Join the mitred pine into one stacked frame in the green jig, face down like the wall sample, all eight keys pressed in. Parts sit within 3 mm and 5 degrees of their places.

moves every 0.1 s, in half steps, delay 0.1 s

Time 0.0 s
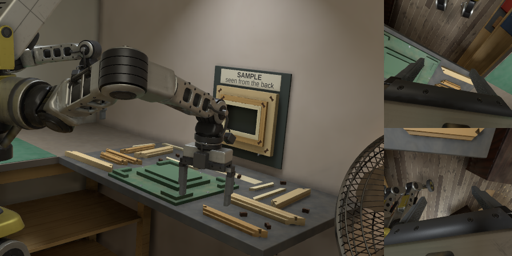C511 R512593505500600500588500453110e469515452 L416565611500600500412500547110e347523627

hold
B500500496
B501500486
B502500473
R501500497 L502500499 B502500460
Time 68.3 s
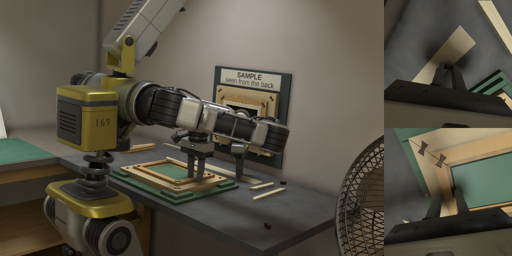C511 R509609602500600500430500571032e559560550 L551617647506600503472505404018e477552651

R520476483500506500500 L475442501500514500500
R541488470500510500500 L453446502501526502500
R563492453500516500500 L427454506499540504500
R579490437500520500500 L406464507497552505500
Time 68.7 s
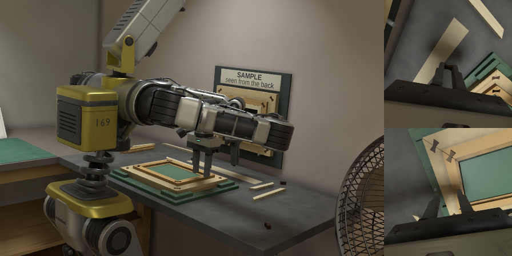C511 R515605597500600500434500575042e560556544 L544606647506600503459505409018e472545660

R586490427499524498500 L393478506497560505500
R588490420499524498500 L387490506497564505500
R586492412500524500500 L382498506497566505500
R581496405498526501500 L382502506497566505500
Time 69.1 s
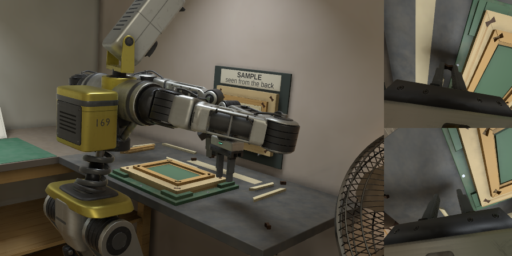C511 R533602580500600500448500586042e556551515 L521601649504600499423503436018e456541678

R574500401497526499500 L383502507497566505500
R570502396499526498500 L387500506497562503500
R564504390500526500500 L397496505496556501500
R557506388500524500500e413466423 L415496504497548503500
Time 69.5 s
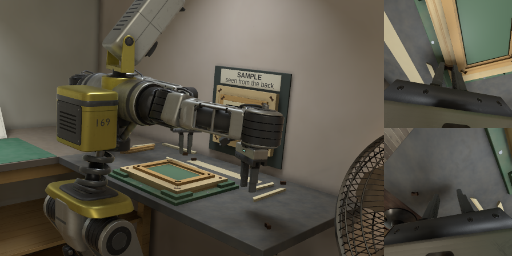C511 R549602558500600500466500594042e541543489 L496601651502600496402501478018e436541690

R549508396499522498500e420474439 L440498504499536503500
R540508414499518498500e436482457 L465500503498522501500
R528506437498514501500 L484504503
R517506461498508501500 L496506501
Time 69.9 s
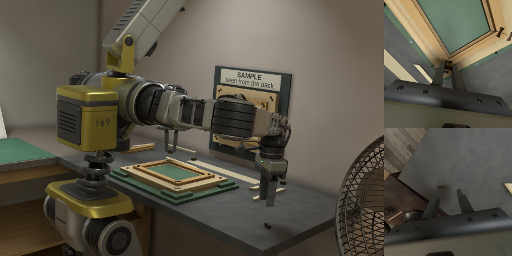C511 R558604537500600500481500598042e523537475 L485600652501600495400501501018e424541693

R508506485 L502504499501500502500
R501504497
R500504500 L500500500
hold
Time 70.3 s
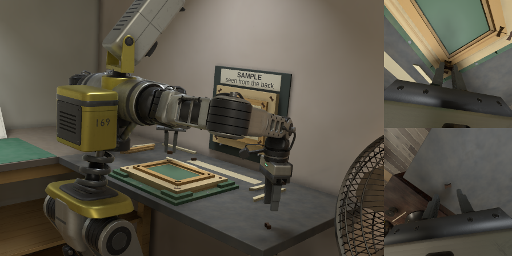C511 R559605533500600500483500599042e521536474 L485601652500600495400500501018e424541693

hold
R498532501 L500516500499502498500
R496562501500502500500 L500532500497502497500
R498560501 L500532500497502497500
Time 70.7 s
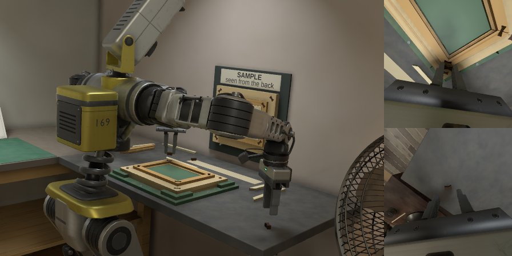C511 R559610533500600500483500599042e521536474 L484603652501600494400501502018e423542693

R500542500 L500520500
R500526500 L500514500
R500514500 L500512500
L500508500
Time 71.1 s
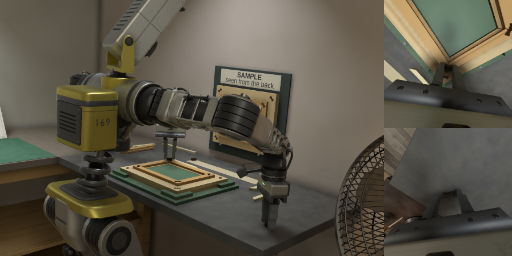C511 R559618533500600500484500599042e524536476 L485608652502600494400502502018e422545693

hold
R500500500
R500500500500500500460
R500500500500500500460
R500500500500500500464
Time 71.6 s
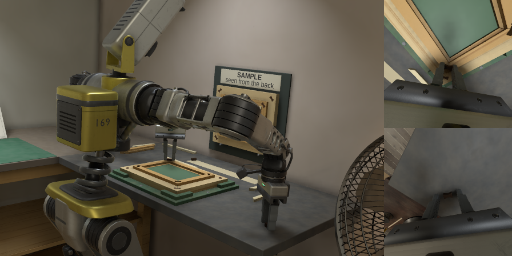C511 R559619533500600500484500599036e525536476 L485609652502600494400502502018e423545693

hold
hold
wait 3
L500500500500500500510
L500500500500500500507
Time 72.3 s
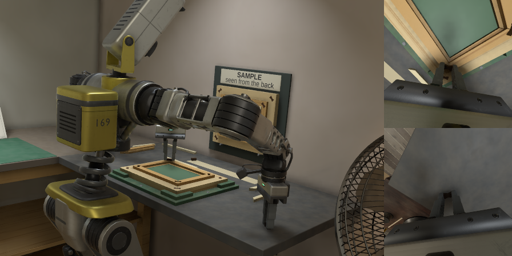C511 R559619533500600500484500599019e525536476 L485609652502600494400502502021e423545693

hold
hold
L500496500504500501500
L500488500511500503500
L500488500511500503483
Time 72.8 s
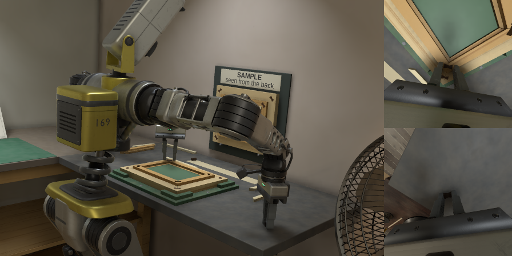C511 R559619533500600500484500599019e525536476 L485608652502600495400502502025e423545693

L501494502
hold
L500500500
R500488500 L499504498
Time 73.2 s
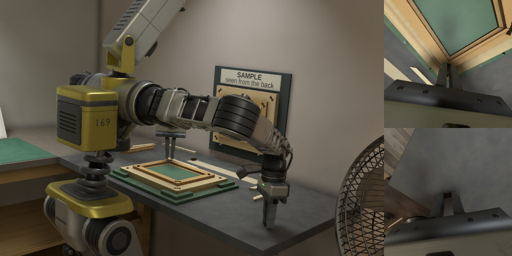C511 R559619533500600500484500599019e525536476 L485607653500600500400500502007e425543693

R499466498 L499514498
R495450510 L500522500
R486444528 L500520500
R473448555500504500500 L500518500
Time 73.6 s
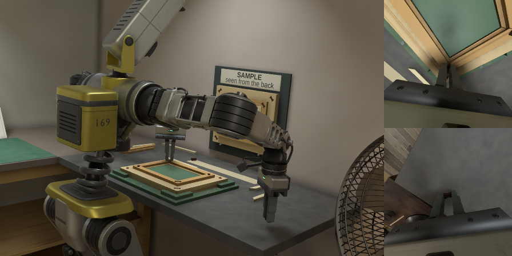C511 R558612534500600500484500599019e523535475 L485609652500600500400500502007e425544693

R461456583500506500500 L500520500e504504499
R453468603500506500500 L500508500e504496499
R447482613500506500500 L500488500
R445492618500508500500 L503476510500498500534
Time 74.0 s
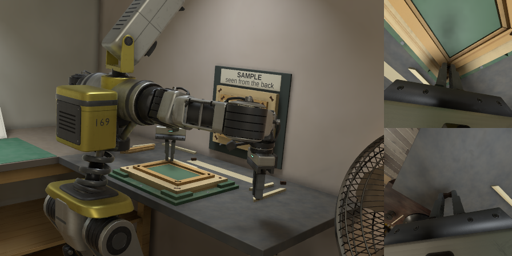C511 R551603550501600500487500599019e533539481 L485609652500600500400500502007e426544693

R443496619501508502500 L512476526500494500500
R441498619501508502500e581538632 L523484547500488500500
R441502619500508500500e566532645 L534488569500480500500
R441500619502508499500e547524651 L540490586500476500500
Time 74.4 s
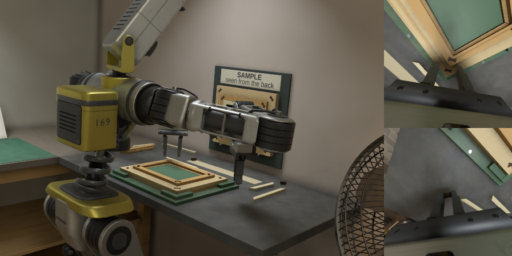C511 R539601576500600499492501600019e553549506 L487605658500600500400500497041e425542693

R441498619503506501500 L545492595500474500500
R446496614502506499500 L548494600500472500500
R448498602500506500500 L549500602502472499500
R458498580501504502500 L545504595502474499500
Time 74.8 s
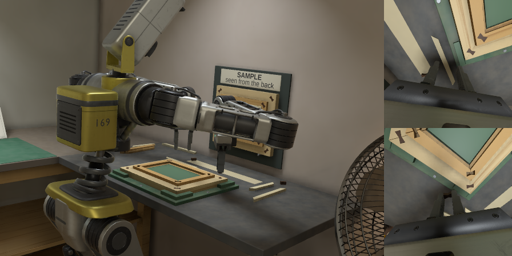C511 R527601602501600499498501600019e561553539 L497603678500600499403499478041e427542692

R471498555503504501500 L542506585502476499500
R485500532 L534504569502480499500
R493502513 L523504547501486497500
R499504503 L513506527
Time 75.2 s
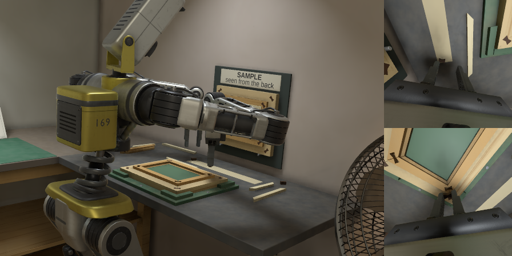C511 R521601615500600500501500600019e559554555 L507604696499600500408499461041e435543690

L506506511502498499500
L503504501
hold
hold
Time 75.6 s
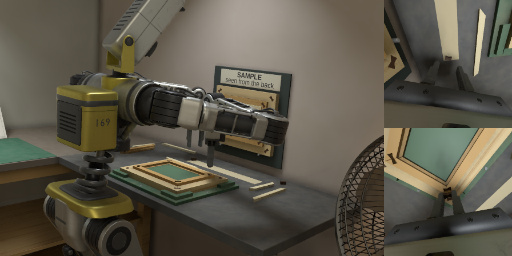C511 R521601616500600500501500600019e559555555 L508605700500600500409500458041e437544689

hold
R499518498 L499532498500496500500
R501532496 L501562497500492500500
R501532497 L501562497
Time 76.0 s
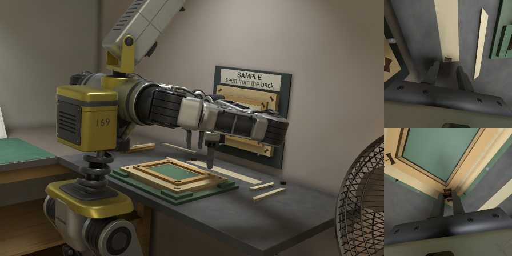C511 R521604615500600500501500600019e559555555 L508610699500600500410500456041e437545689

R500522500 L501542497
R500516500 L499526498
R500512500 L500514500
R500508500 L501506502
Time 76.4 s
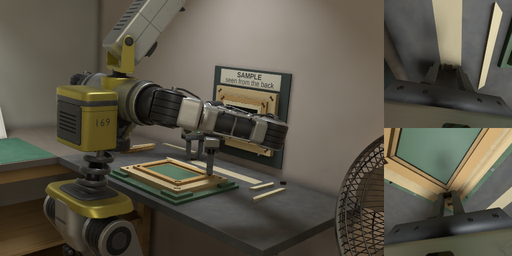C511 R521608615500600500501500600019e558558554 L508618699500600500411500455041e438550688

hold
L500500500
L499500498500500500460
L500500500500500500460
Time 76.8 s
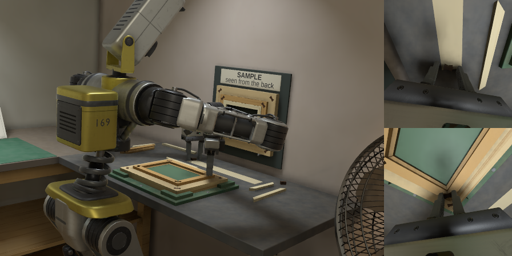C511 R521609615500600500501500600019e558559554 L509619699500600500411500455041e438550688

L500500500500500500467
L500500500
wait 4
R500500500500500500510
R500500500500500500507
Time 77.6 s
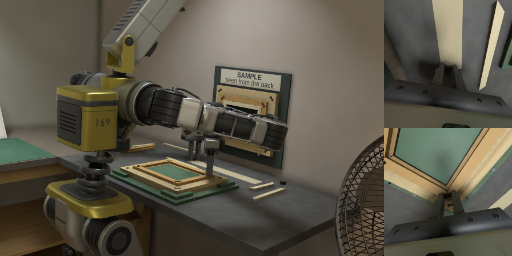C511 R521609615500600500501500600019e558559554 L509619699500600500411500455018e438550688

hold
hold
R500496500
R500488500
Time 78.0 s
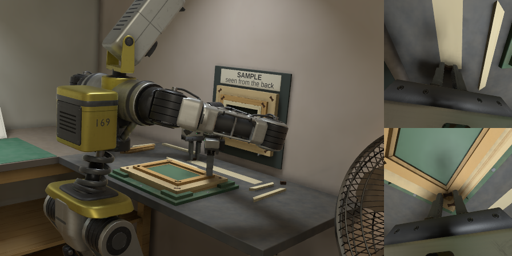C511 R521609615500600500501500600026e558559554 L509619699500600500411500455018e438550688

R500486500500500500483
hold
R498498501
hold
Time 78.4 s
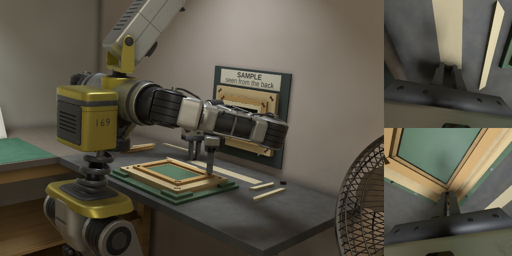C511 R521607615500600500501500600007e558558554 L509619699500600500411500455018e438550688

R500506500
R500516500
R499522498 L500488500
R500520500 L500466500
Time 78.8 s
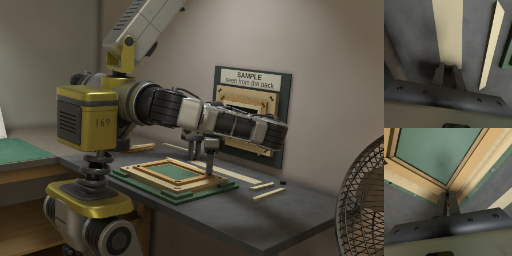C511 R521609615500600500501500600007e558558554 L509619699500600500411500455018e438550688

R502518499 L499450490
R502520499 L497444471498504501500e487464506
R502510499 L496450447498508501500
R502488499 L494460420500510500500
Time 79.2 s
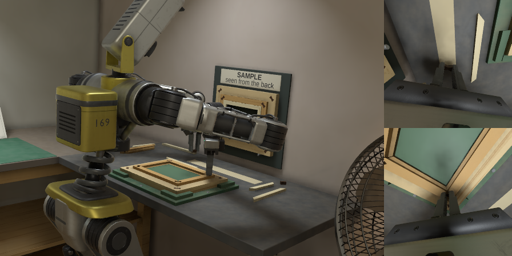C511 R521609615500600500500500600007e558559554 L508607695501600500410501456018e437545689

R511476503500508500527 L491472398500512500500
R528474508501518497500 L489482386500514500500
R553484517503532497500e505482488 L488492380498516501500
R582488527505550496500 L487494378499516503500
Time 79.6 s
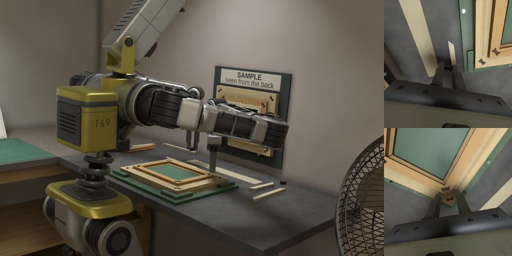C511 R525605616501600500510500600034e559557554 L505602672501600501406501465018e435541690

R603488533507562496500 L489496378498514501500
R614490535510568497500 L489498380498514501500
R619492538510572497500 L488500380498516501500
R619494538510574497500 L488500380500516500500
